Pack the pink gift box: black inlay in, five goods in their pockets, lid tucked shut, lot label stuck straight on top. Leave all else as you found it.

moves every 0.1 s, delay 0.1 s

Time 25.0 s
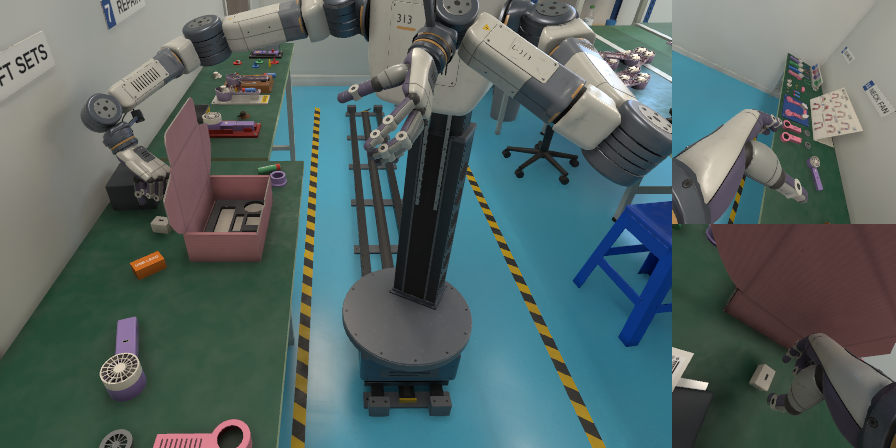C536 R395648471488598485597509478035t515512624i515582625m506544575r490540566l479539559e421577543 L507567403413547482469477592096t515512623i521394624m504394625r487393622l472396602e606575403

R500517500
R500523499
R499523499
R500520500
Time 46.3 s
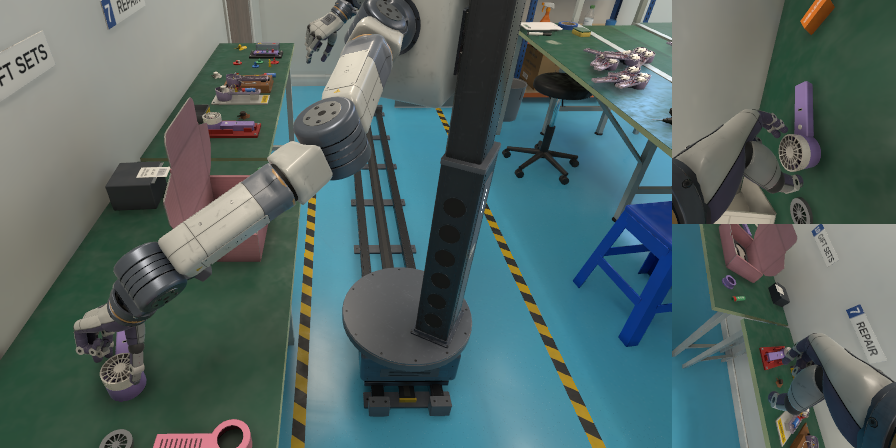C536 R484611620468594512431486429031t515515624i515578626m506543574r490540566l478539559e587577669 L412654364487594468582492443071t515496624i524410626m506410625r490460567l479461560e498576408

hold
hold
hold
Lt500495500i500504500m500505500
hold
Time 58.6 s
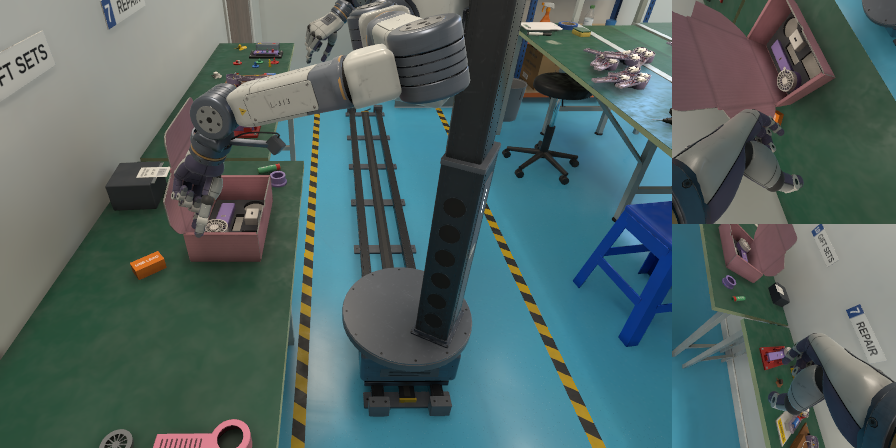C536 R484611620468594512431485429031t515515624i515578626m506543574r490540566l478539559e587577669 L437621413476581446534454418046t515495625i515412626m506456574r490460566l478461559e529546405

L490479463488513492500m500500501r500500501
L486481468490514491500
L482483474492514490500t500503499l500500501
L478487481494515489500
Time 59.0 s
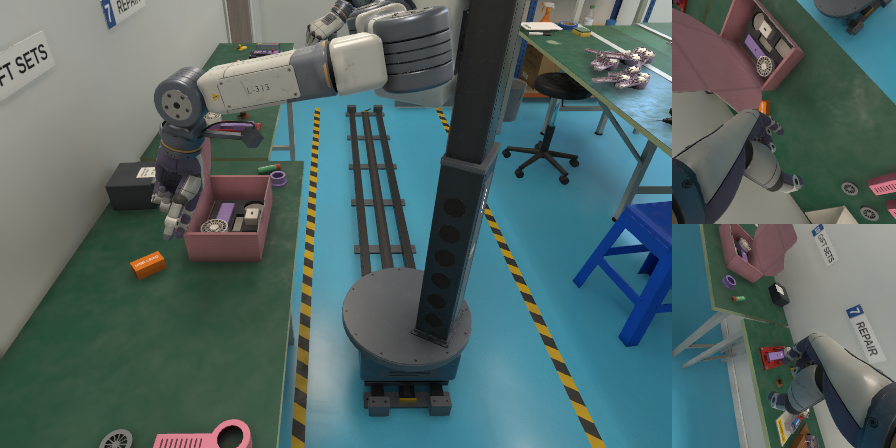C536 R484611620468594512431485429031t515515624i515578626m506543574r490540566l478539559e587577669 L432612398474575439512440421050t515498625i515409626m506456574r490460566l479461559e524543405

L476492487496515489500i500500499
L473498496499515488500
L472503502501514488500
L472509509504514488500
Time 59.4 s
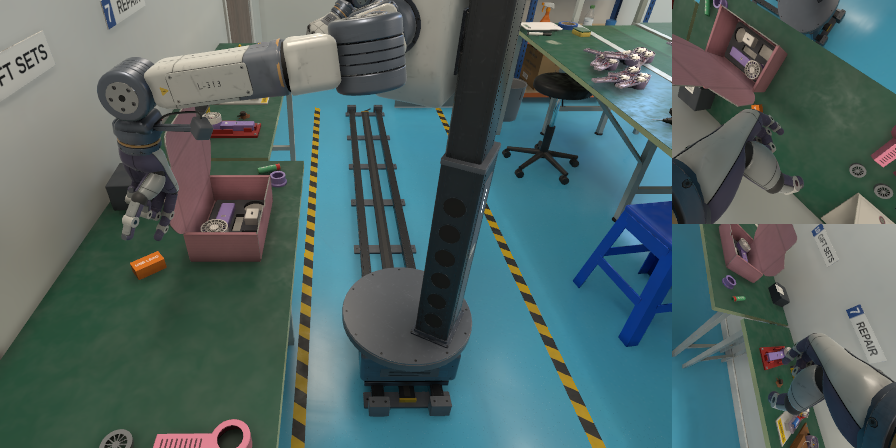C536 R484611620468594512431486429031t515515624i515578626m506543574r490540566l478539559e587577669 L422610394474577442485437424050t515497624i515409625m506456574r490460566l479461560e509544405

L473514513506514488500
L474519518508513489500
L475523521509512489500
L477526525511511490500
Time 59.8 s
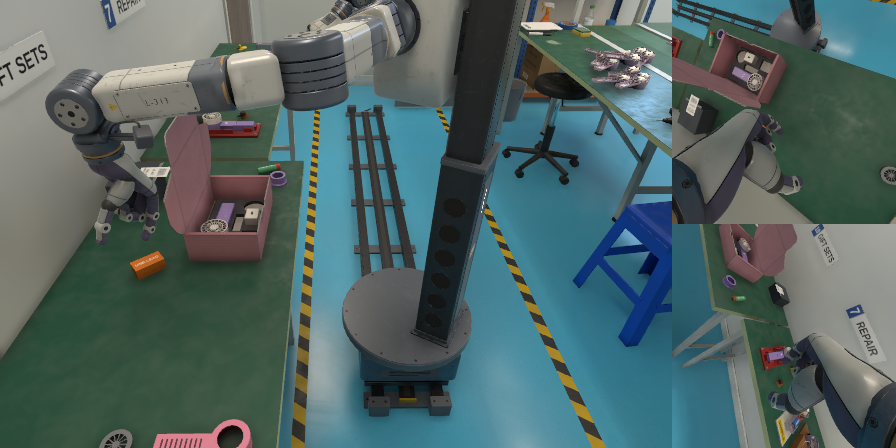C536 R484611620468594512431486429031t515515624i515578626m506543574r490540566l478539559e587577669 L411616401477586455460449424050t515497624i515409625m506456574r490460566l479461560e490551409

L479528528513510491500
L482530530514510492500
L484532532515510493500
L488533533516509495500
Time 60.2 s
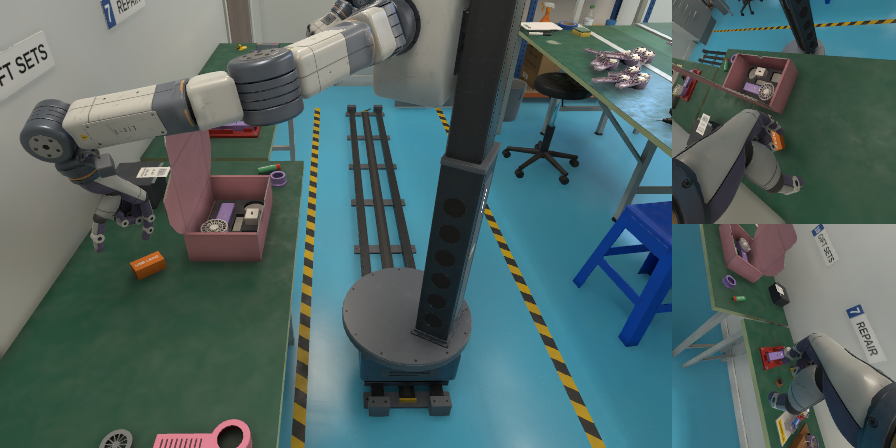C536 R484611620468594512431486429031t515515624i515578626m506543574r490540566l478539559e587577669 L403629413483595475443470423050t515497624i515409625m506456574r490460566l479461560e474559416

L491532534516508496500
L495531536517507497500
L497529537517506498500
L499523530514504499500
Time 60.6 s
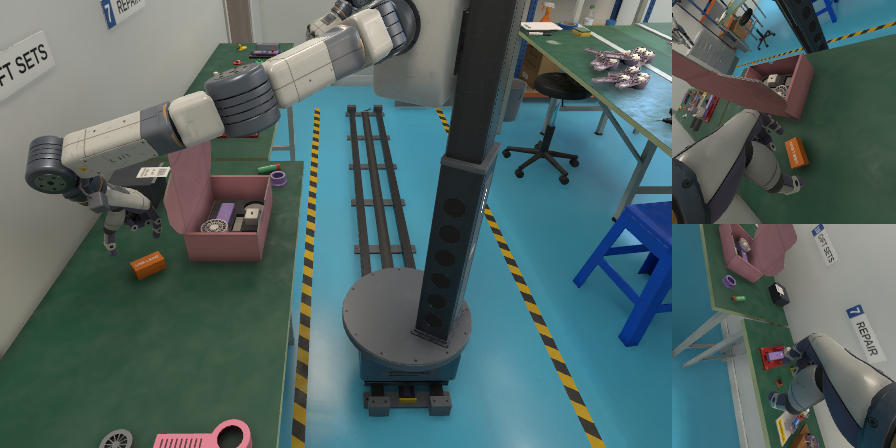C536 R484611620468594512431486429031t515515624i515578626m506543574r490540566l478539559e587577669 L400642429488599500434492426050t515497624i515409625m506456574r490460566l479461560e463568425

L500516521510503499500
L501508510506502500500
L501502504
L501500500500500500500
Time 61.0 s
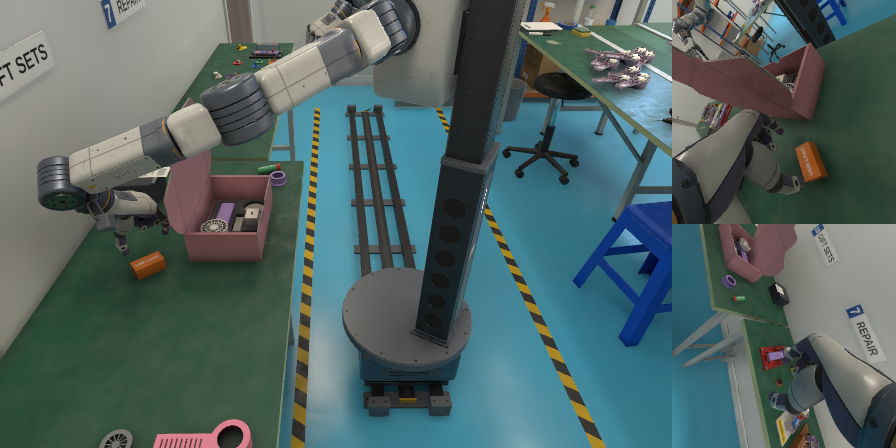C536 R484611620468594512431486429031t515515624i515578626m506543574r490540566l478539559e587577669 L400648437489598513431502428050t515497624i515409625m506456574r490460566l479461560e459574429

hold
hold
Lt501501502i504509501
hold
Lt501503501
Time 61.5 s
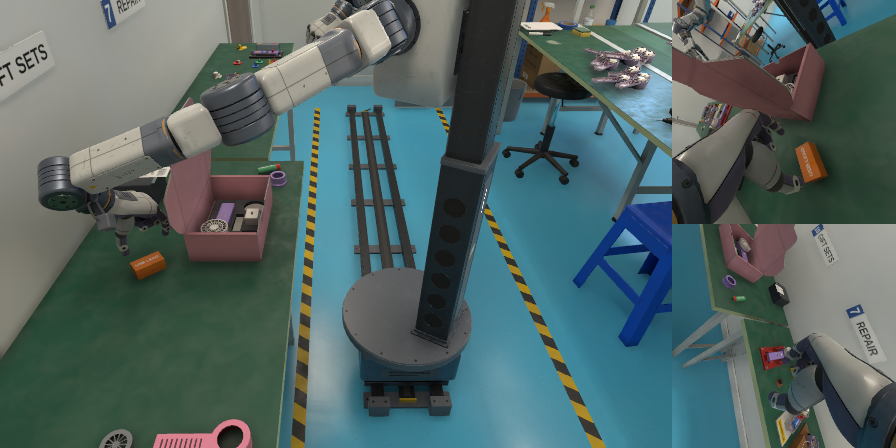C536 R484611620468594512431486429031t515515624i515578626m506543574r490540566l478539559e587577669 L400648437489598513431502428049t515499625i517413626m506456574r490460566l479461560e459574429

Lt499509499i503504500
Lt499510498
hold
Lt500503499
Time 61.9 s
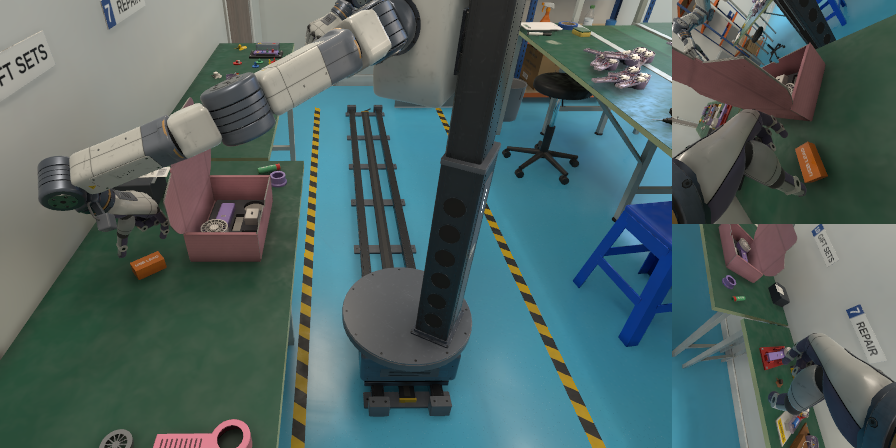C536 R484611620468594512431486429031t515515624i515578626m506543574r490540566l478539559e587577669 L400648437489598513431502428055t515507624i521419626m506456574r490460566l479461560e459573429

hold
hold
L500508500
L500517500
L499523500
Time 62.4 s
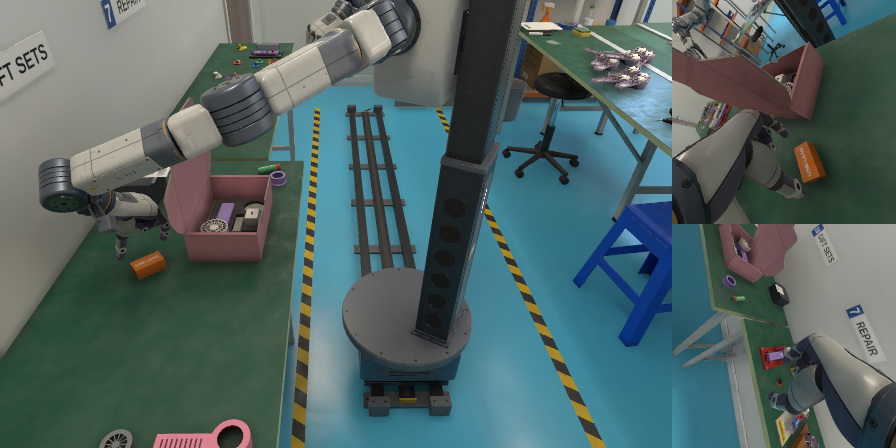C536 R484611620468594512431485429031t515515624i515578626m506543574r490540566l478539559e587577669 L400650437489598513431502428056t515509624i521419626m506456574r490460566l479461560e459574430

L499523500
L500521500
L500516500
L500509500
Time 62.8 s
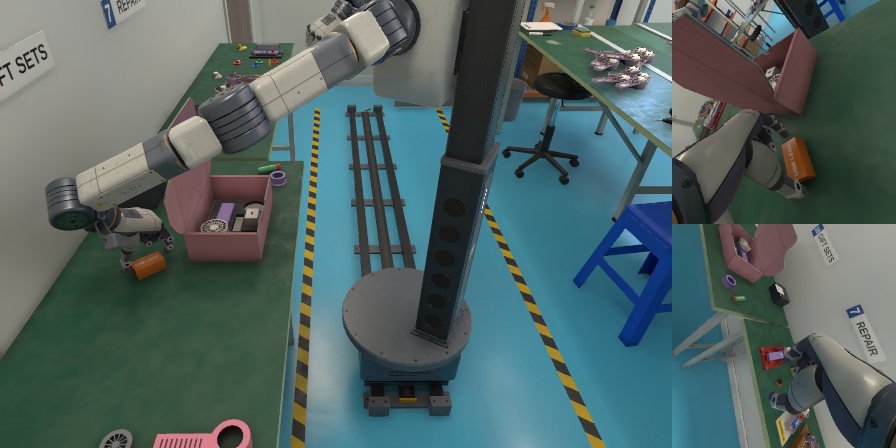C536 R484611620468594512431486429031t515515624i515578626m506543574r490540566l478539559e587577669 L400659437489598513431502428056t515509624i521419626m506456574r490460566l479461560e456580434

hold
hold
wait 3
L499500501
hold
